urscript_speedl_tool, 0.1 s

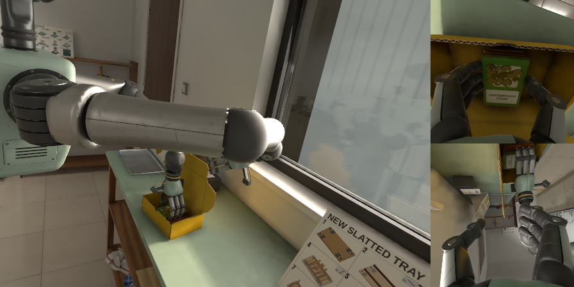R 75 364 889, -53 57 62, -77 -2 -64, 60, tips 0 -39 145, 23 38 147, 0 38 147, -23 38 147. L -97 623 948, 0 100 0, -65 0 76, 74, tips 0 49 145, 23 -43 147, 0 -42 146, -23 -42 147. Base. Camera 669, 5 31 95, 99 -15 0

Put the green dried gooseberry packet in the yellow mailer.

speedl(in_tool([-0.015, 0.006, 0.072, 0.00, 0.00, 0.00]), a=5) # right
rq_move(133) # right
set_thumb([0.000, 0.000, 0.000]) # right
set_index([0.000, 0.000, 0.000]) # right
set_middle([0.000, 0.000, 0.000]) # right
set_ring([0.000, 0.000, 0.000]) # right
speedl(in_tool([0.000, 0.000, 0.000, 0.00, 0.00, 0.00]), a=5) # left
rq_move(105) # left
set_thumb([0.000, 0.000, 0.000]) # left
set_index([0.000, 0.000, 0.000]) # left
set_middle([0.000, 0.000, 0.000]) # left
set_ring([0.000, 0.000, 0.000]) # left
set_base([0.000, 0.000, 0.00])
